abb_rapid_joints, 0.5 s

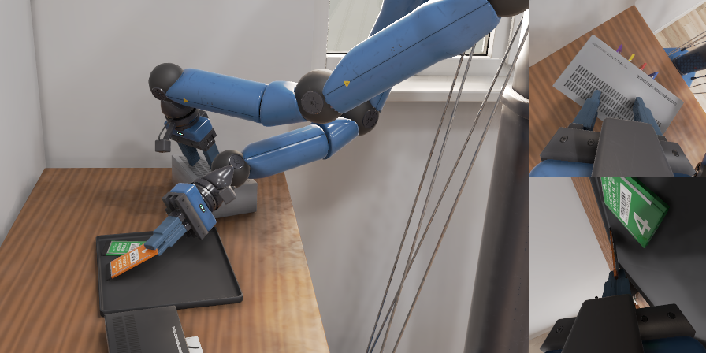R joints -30 20 64 45 -25 57, 622 178 53, 61 70 -38, -45 -9 -89, 4. L joints -28 46 48 27 -100 -102, 537 -142 87, -32 -33 -89, -72 69 0, 60. Torso joints 664. Camera 525 1318 660, -7 -92 -38, -100 7 3
T_ROB_R: MoveAbsJ [-30.1,20.4,64.4,45.1,-24.8,57.0], vmax, fine, tool0;
T_ROB_R: g_MoveTo 3.8;
T_ROB_L: MoveAbsJ [-28.2,45.5,47.9,26.9,-100.4,-102.4], vmax, fine, tool0;
T_ROB_L: g_MoveTo 59.9;
Set_torso [664.5];

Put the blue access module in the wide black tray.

T_ROB_R: MoveAbsJ [-29.8,20.8,63.4,46.5,-24.4,55.3], vmax, fine, tool0;
T_ROB_R: g_MoveTo 59.9;
T_ROB_L: MoveAbsJ [-28.2,45.8,44.1,26.3,-97.2,-103.8], vmax, fine, tool0;
T_ROB_L: g_MoveTo 60.0;
Set_torso [663.2];
